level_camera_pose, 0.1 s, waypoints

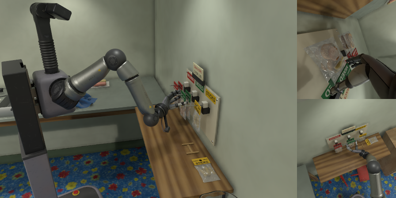R 153 472 1034, 95 -27 17, -17 1 98, 81, tips 13 -7 104, 18 86 105, 3 86 105, -11 86 103. Base. Camera 688, -1 41 91, 100 2 0
R538618509595473517483501598081t500500500i500500500m500500500r500500500 B500500500

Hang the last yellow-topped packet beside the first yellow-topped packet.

R538618508595474517483501598081i500499500
